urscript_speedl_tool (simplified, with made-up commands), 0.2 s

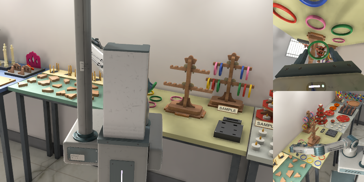R 108 587 1613, 80 48 -34, 22 29 93, 76. Base. Camera 692, 1 36 93, 100 -4 0

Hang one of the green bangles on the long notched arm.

speedl(in_tool([-0.064, -0.063, 0.034, 0.21, -0.65, 0.08]), a=5)
rq_move(88)
set_base([0.000, 0.000, 0.00])
